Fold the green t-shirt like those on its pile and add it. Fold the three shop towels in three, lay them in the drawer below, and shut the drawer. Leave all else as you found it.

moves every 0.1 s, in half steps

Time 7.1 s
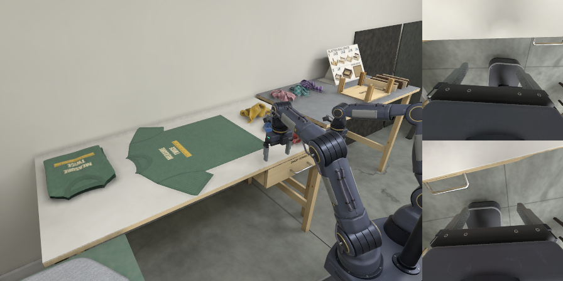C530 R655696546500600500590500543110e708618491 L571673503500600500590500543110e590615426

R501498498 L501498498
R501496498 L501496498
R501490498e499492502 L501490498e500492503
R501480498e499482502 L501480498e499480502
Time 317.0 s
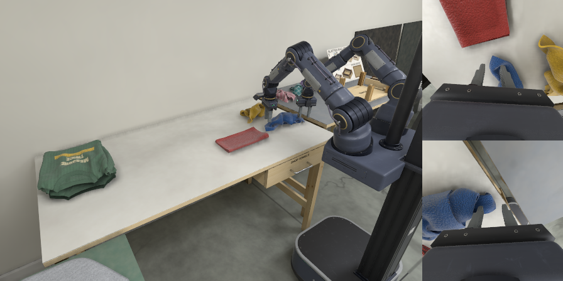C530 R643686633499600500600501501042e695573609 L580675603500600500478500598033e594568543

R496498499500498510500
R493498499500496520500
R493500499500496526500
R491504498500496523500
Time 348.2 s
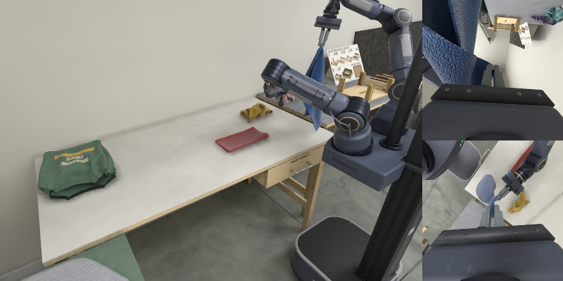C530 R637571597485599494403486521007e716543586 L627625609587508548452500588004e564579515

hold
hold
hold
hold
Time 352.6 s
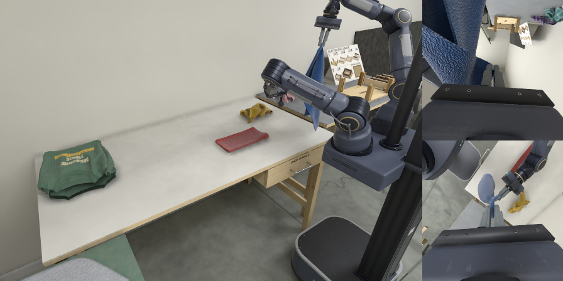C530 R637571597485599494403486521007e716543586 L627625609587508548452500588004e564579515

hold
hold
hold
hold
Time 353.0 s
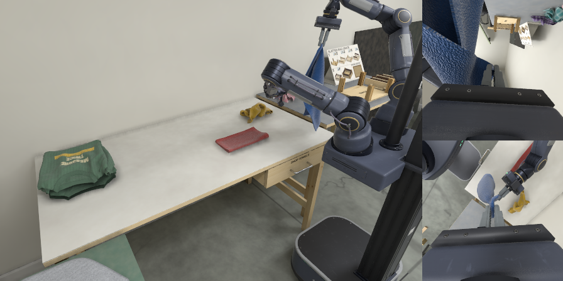C530 R637571597485599494403486521007e716543586 L627625609587508548452500588004e564579515

R505498497499502502490 L493500492498498506500
R508500496498506503500 L485502483496498512500
R511502496498508503500 L482500478493498515500
R512504497499510502500 L479498478492498517500
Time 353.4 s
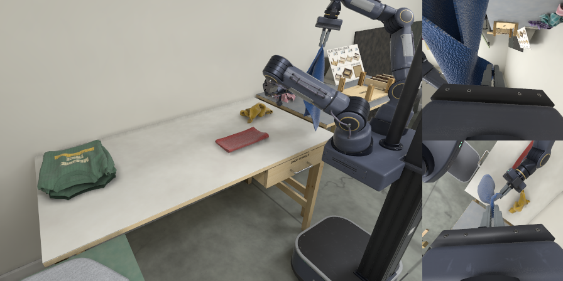C530 R638571596483598494404485524005e719543585 L624626606586515549451499587004e565574512

R514504498498510503500 L477496474492496519500
R514506498498510503500 L477494472492496519500
R514506498498512503500 L478492470491498521500
R514508498496514505500 L476490469491498521500
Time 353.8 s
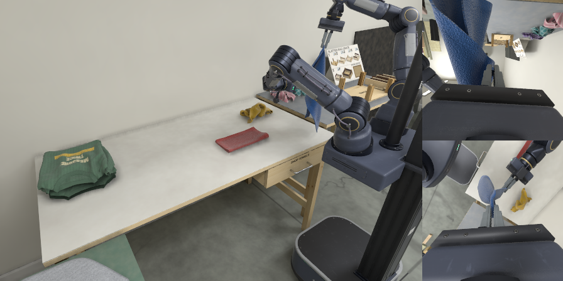C530 R640573596481598494407484532005e723541583 L619625600582531549449497586004e570564506

R514508498496514505500 L476486469490496523500
R515508497496514505500 L477482467489496524495
R517510498496516505500 L479480466489496524500
R517510498498516503500 L479480466490496525500
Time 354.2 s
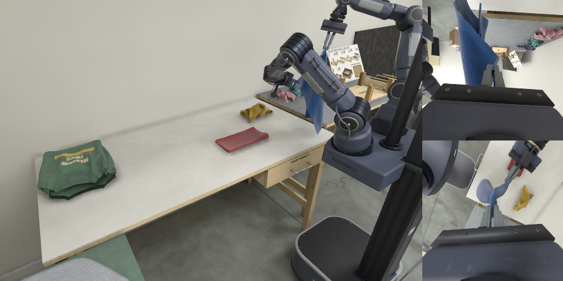C530 R643575596477597493411482542005e729540580 L613621593573548549447495585004e578552498

R517510498498516503500 L480476464490498525500
R515510497496514505500 L481474465489496524500
R515508497496514505500 L483472466490496525500
R517508498496516505500 L484468465489496527500
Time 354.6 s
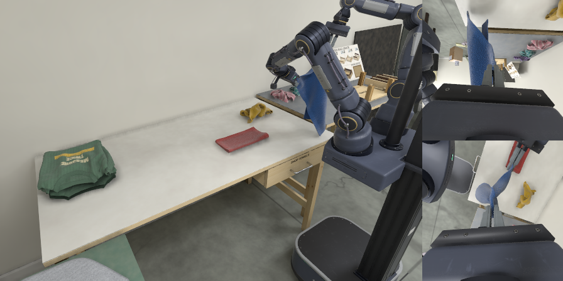C530 R646578596474596494417480552005e734539576 L609616586561565546446492584003e589543491

R517510498496516505500 L487466465489496527500
R517510498496516505500 L490466467489496527500
R517510498496516505500 L490464467489496527500
R517510498496516505500 L493462469489496527500
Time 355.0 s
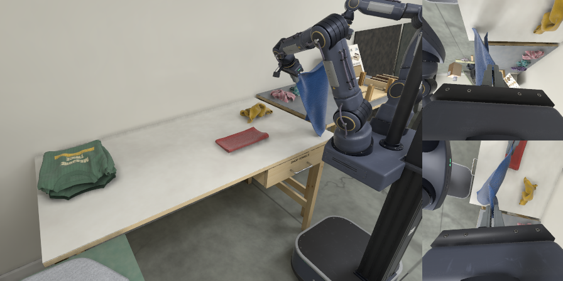C530 R649580596470595494424479562005e739537570 L606608579545579541445488583003e599537483

R517510498496516505500 L495460471490496525500
R515508497496514505500 L497460472490496525500
R514508498498514503500 L499460472489496524500
R514510498498514503500 L501460473490496523500
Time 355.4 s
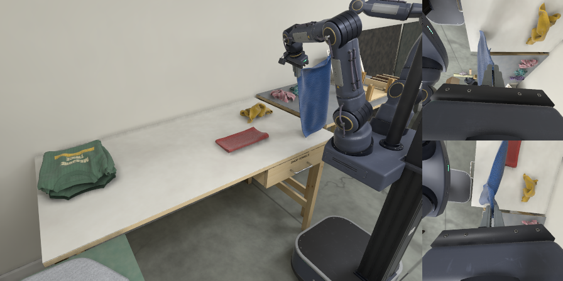C530 R653582596466594495432479570005e742535564 L605600573528589535445485582003e605535477

R514508498496514505500 L504460475492496524500
R515508497496514505500 L507458478492496524500
R514506498498512503500 L509460479491498521500
R512506497498510503500 L508464481491498518500
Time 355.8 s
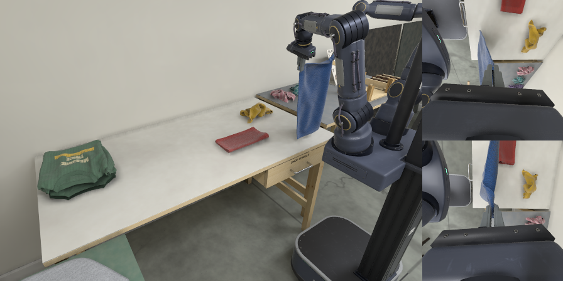C530 R655584596463593496439479577005e744534558 L606591568511595529446482582003e608534473

R510508497498510503500 L509466485494498518500
R510506497499510502500 L511468486495498516500
R510504497499510502500 L511470486495498513500
R510502497499508502500 L510476487496498512500
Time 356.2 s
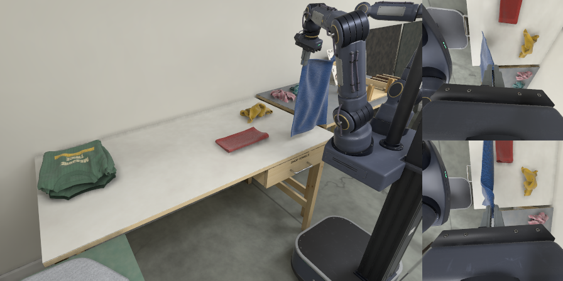C530 R657586596461592498445479581005e745534554 L608584565500597524447480582003e609534473

R507502498499504502500 L506486492497498508500
hold
hold
R500498497500502500500 L501498498
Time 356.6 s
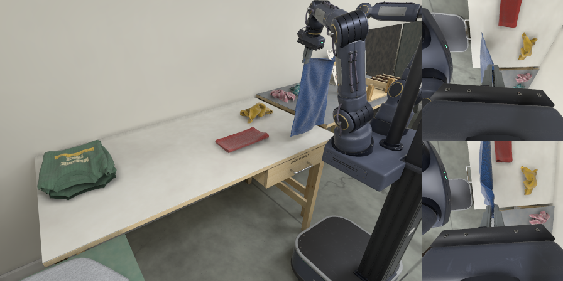C530 R658587596461592498447479582005e745534552 L609583564496598522447480582003e609534474

L501498498502500501500
hold
hold
hold
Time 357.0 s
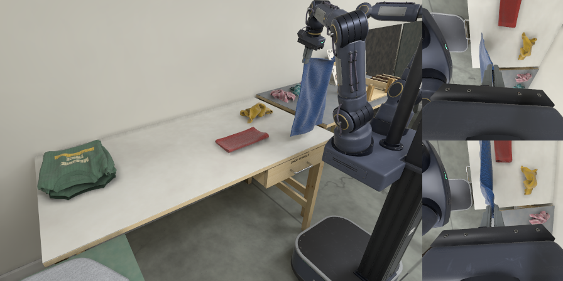C530 R658586596461592498447479582005e745534552 L609583564496597522447479582003e609534474

hold
hold
hold
hold
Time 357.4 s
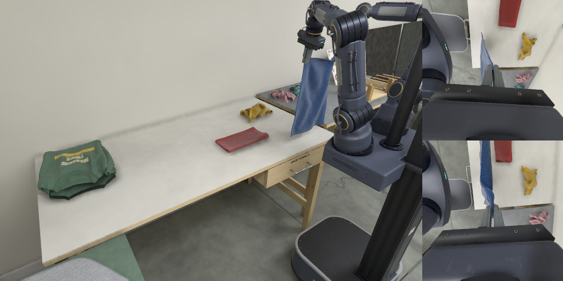C530 R658586596461592498447479582005e745534552 L609583564496597522447479582003e609534474

hold
hold
hold
hold
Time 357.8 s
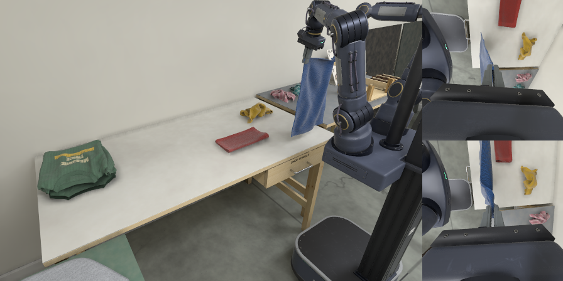C530 R658586596461592498447479582005e745534552 L609583564496597522447479582003e609534474

hold
hold
hold
hold
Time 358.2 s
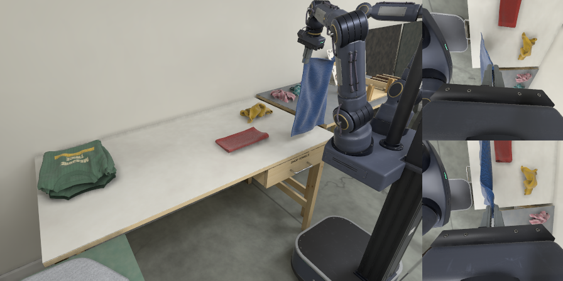C530 R658586596461592498447479582005e745534552 L609583564496597522447479582003e609534474

hold
hold
hold
hold
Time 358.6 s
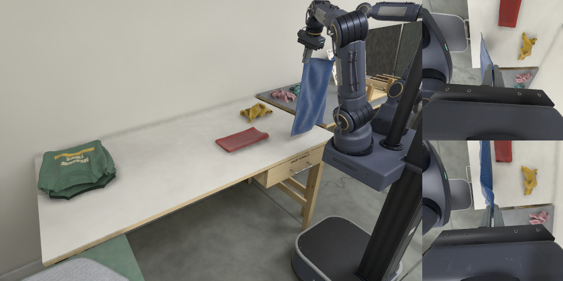C530 R658586596461592498447479582005e745534552 L609583564496597522447479582003e609534474

hold
R502506494 L501506493
R503514490 L501514488
R504518488 L501518486
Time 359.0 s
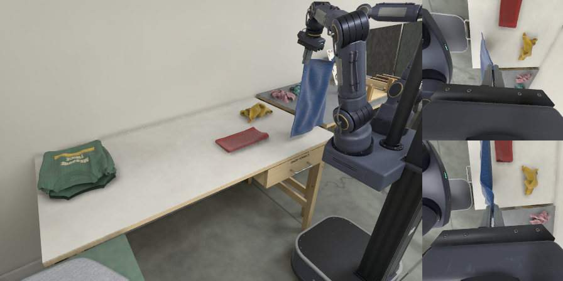C530 R658588595461592498447479582005e745533551 L609584563496597522447479582003e609534472

R501518488 L501518488
R500520490 L500520490
R500522490 L499522492
R501522493 L498522493
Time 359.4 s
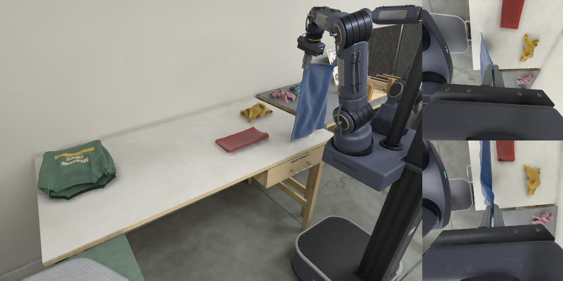C530 R658593593461592498447479582005e745533550 L609589562496597522447479582003e610534470

R501524496 L499524494
R498526499 L500526497498500499500
R498526503498500499500 L498526503
R492526514495500496500 L492526514497500498500
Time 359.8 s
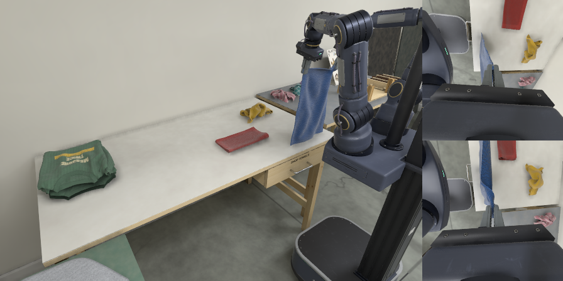C530 R657599593461592497447480582005e745534552 L608595562497598521447480582003e610534471

R487526523492502497500 L486526522495500496500
R481528531492502497500 L481528531495500496500
R479530534495500496500 L479530534495500496500
R477536536e486524573 L476536537
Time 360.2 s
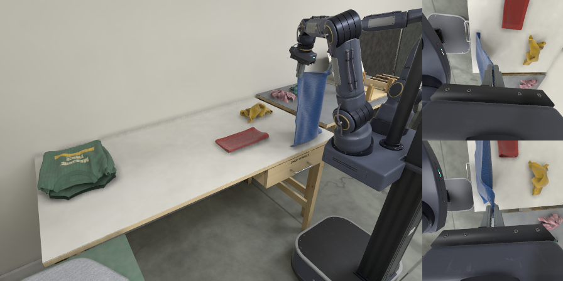C530 R653605600464593493446486583005e742536567 L604601568500599517446485583003e605534480

R476540537 L475540539
R475544539 L475544542
R474548540 L472548542
R473552545 L470552545e469520557
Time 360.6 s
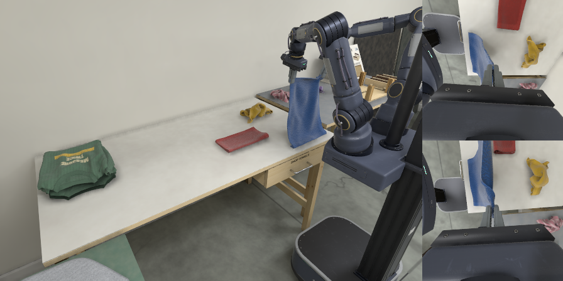C530 R648615609464593492446486583005e738542581 L598611577500599517446486583003e600537491

R472554546 L469556549e466526560
R472556546 L469556549
R470556548 L469556549
R472554546 L470554548
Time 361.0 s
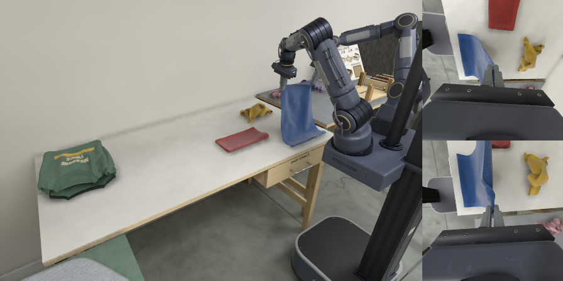C530 R641628619464593492446486583005e730550594 L591624588500599516446486583003e593543503

R473552545 L470554548
R473550545502502501500 L470552545503500502500
R471548543505502504500 L473550545505500504500
R474548543506502505500 L473548545506500505500
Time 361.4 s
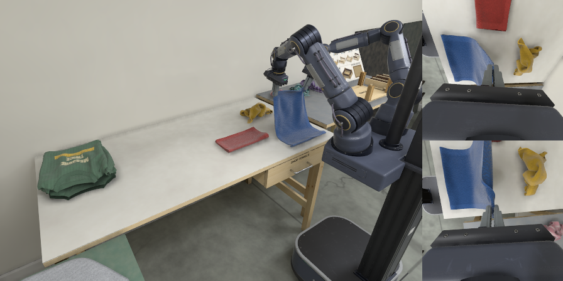C530 R634639630463593494446484583005e723559603 L584636599499598518447484583003e589550515

R475546542508502506500 L474546540509500505500
R475546542509500505500 L474546540509500505500
R475544539509500505500 L474546540509498505500
R476542537506502505500 L476542537509498505500e484536533
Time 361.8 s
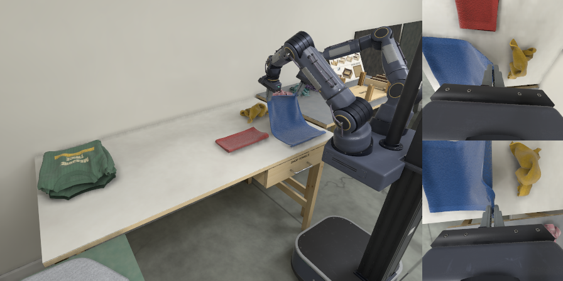C530 R628650639460592499447478582005e718566609 L578647608496597523447478582003e586557523

R477540536506502505500 L477540536508500506500
R479538534509500505500 L479538534508500506500
R481536531509500505500 L481536534509500505500
R482534529506502505500 L481532531508500503500
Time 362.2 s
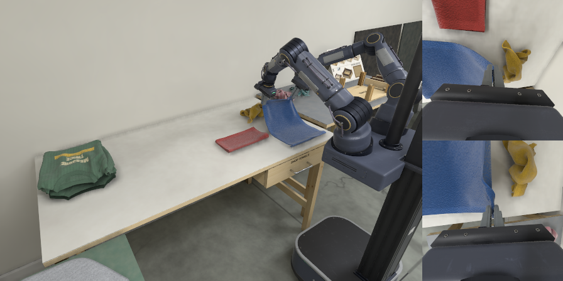C530 R623659647457590503448472581005e713574613 L573656616492596528448472581003e584564530

R482530529506502505500 L481532528506500505500
R482528526 L483530525506500505500
R484528523506500502500 L486528525506500502500
R487526520508500503500 L486524522506500502500
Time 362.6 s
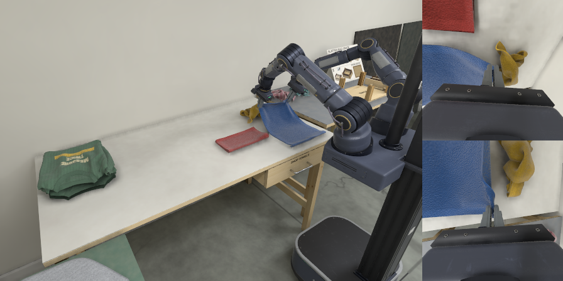C530 R619666653455589506448469580005e709580616 L569663622490594532449468580003e583570535

R488520519 L488522519505500504500
R494510511 L493512509
hold
R501498498503500502500
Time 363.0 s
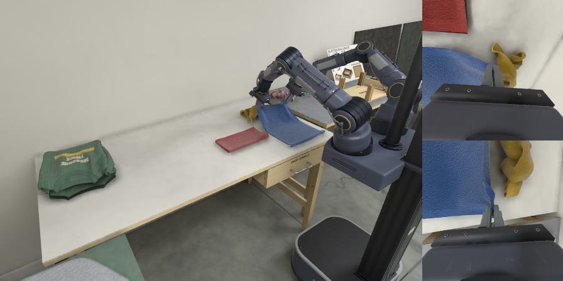C530 R617669656455589508449467579005e707583617 L567666625489594533449466579003e583573537

hold
hold
hold
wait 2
R496494505 L498496503502500501500
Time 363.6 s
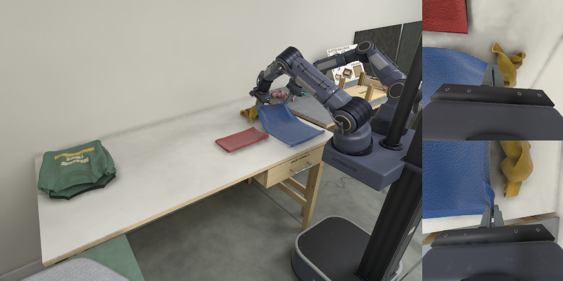C530 R617669656454588509449466579005e707583617 L567666625489594533449466579003e583573537

R493492509503500502500 L494492511503500502500
R489490514505500504500 L491490515506500502500
R488488519505500504500 L488488519506500502500
R487486520505500504500 L487486520505500504500
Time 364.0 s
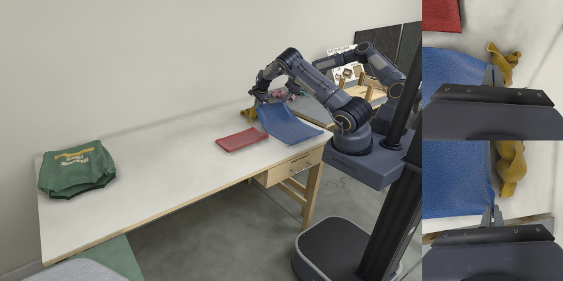C530 R615667659452587510449463578005e706585617 L565664628488592536450463578003e583574538

R488488521506502502500 L487486520505500504500
R488488521508502503500 L487488520505500504500
R488488519506500505500 L487488520506500502500
R489488517505500504500 L489488517506500502500
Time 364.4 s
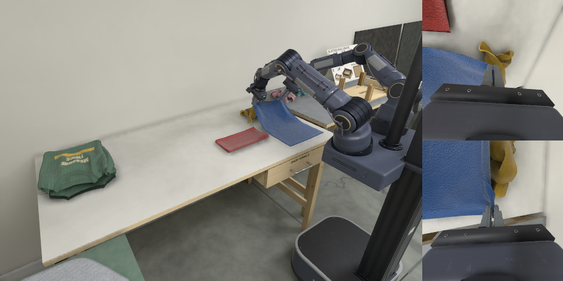C530 R612665664450586514450459577005e704586617 L562662633486591539450460577003e583576540

R493490512503500502500 L491490511505500504500
R495494506
L500498500
hold
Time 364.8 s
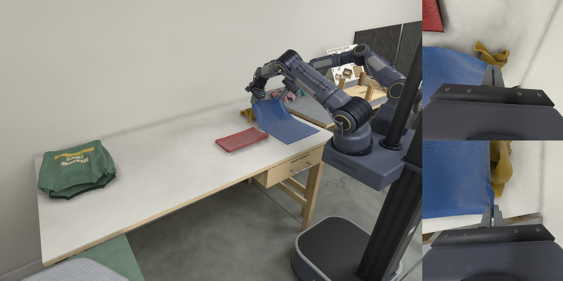C530 R611664666450585514451458576005e703587617 L561661635484590540451458576003e584576540

hold
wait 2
R503498492 L503498492
R507500488502500501500 L508500486502500501500
R509502485503500502500 L509502482
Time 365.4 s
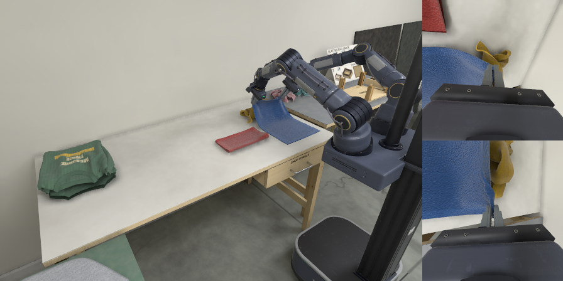C530 R612664664449585515451457576005e704586617 L562661633484590540451457576003e584575539

R511504483 L512502481504500501500e494490488
R512506481504500501500 L514502478
R512508479 L514504475503500502500
R514508475503500502500 L515506474
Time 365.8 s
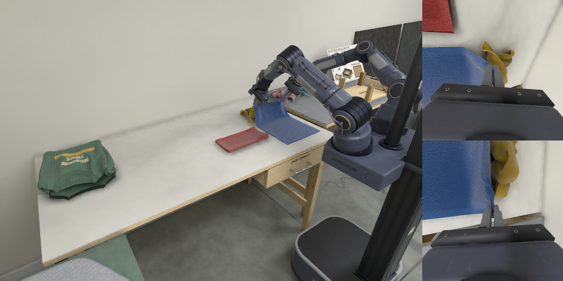C530 R614666660449584517451455575005e706583616 L564662629483589542452455575003e584571536

R515508474 L517508472503500502500
R517510472503500502500 L516508470
R517510472506500502500 L517510468503500502500
R516510470508500503500 L520510465506500505500
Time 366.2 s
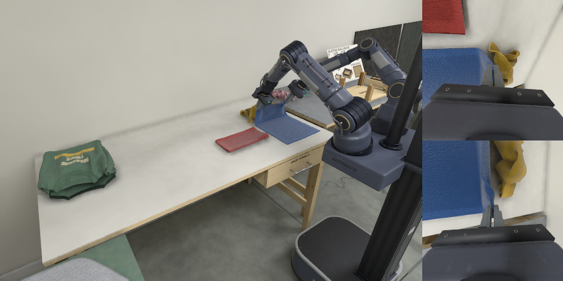C530 R618669655447583519452452574005e709579615 L568665623482588544452453574003e586566534

R517510468508500506500 L521512463511500506500
R519514466511500506500 L522514462512500507500
R520516465512500507500 L525520458511500506500
R517516465512500507500 L526524460509500507500
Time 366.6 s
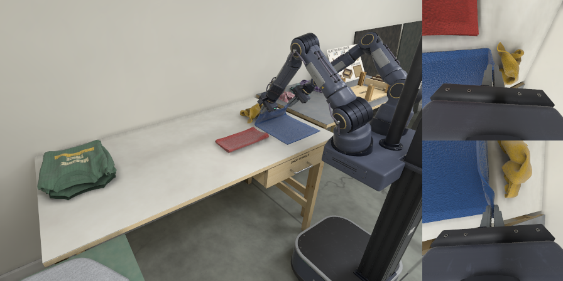C530 R622672648443578525455445570005e707572611 L573669614478583551455445570003e597559536

R516518470512500507500 L524524463509500507500
R517520475512500507500 L518522471512500507500e620512558
R514522478511500506500 L511524473512498507500e589526549
R510524480511500506500 L508526476509498507500e572536544
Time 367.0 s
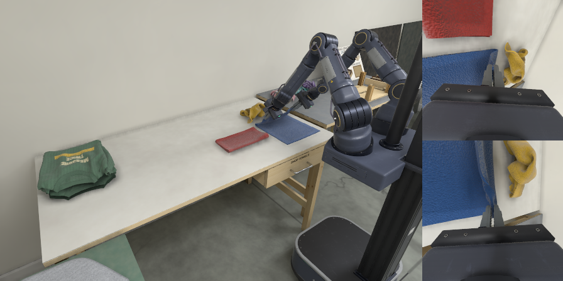C530 R625677642439573531457438565005e695566604 L577674608474578557457437565003e621560549

R509524485511500506500 L509528479509500507500e562542541
R507524488508500506500e457514490 L508528483508500506500e549544535
R505520491506502505500 L507526488506500505500e536542528
R505520491508502503500 L506526489506500505500e526540525
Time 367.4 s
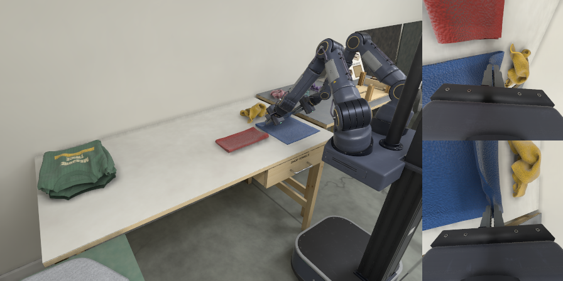C530 R626682640437569535460432562005e686568601 L579680605471573561460432562003e632568556

R505516494506500502500 L505524491e517536521
R504514495505500504500 L503522492506500502500e516532518
R502514497 L505520494e513532515
R501512496503500502500 L504518495503500502500
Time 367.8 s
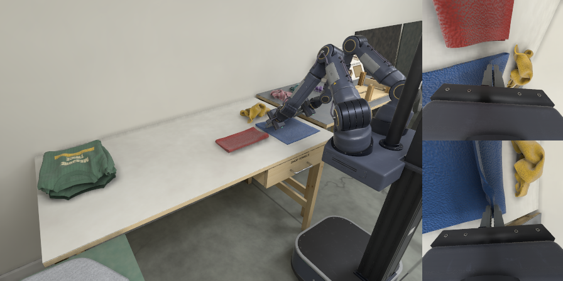C530 R627686640436567537461430560005e682571601 L580685604470571563461430560003e636575560

R501508498504500501500 L501514496503500502500
R500504497 L500506497
L500502497
hold
R501498498
